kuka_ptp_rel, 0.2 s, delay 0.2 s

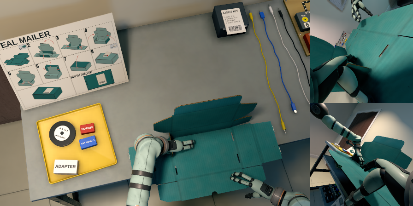R joints -16 27 -19 117 83 -33 -36, 327 -117 818, 27 55 -79, 72 43 55, 81, tips 13 -11 103, 18 89 104, 3 89 105. L joints 38 14 -19 68 83 -87 -51, 521 76 797, 19 -2 -98, 4 100 -2, 81, tips 12 32 88, 18 -110 89, 3 -111 90. Torso joints 285. Base. Camera 219 216 2143, 34 -8 -94, -23 -97 0

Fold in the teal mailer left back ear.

R: PTP_REL {A1 -0.89, A2 1.18, A3 -1.39, A4 0.99, A5 0.41, A6 1.19, A7 -9.16}
L: SET_middle({middle_x -0.6, middle_y 1.2, middle_z 0.3})
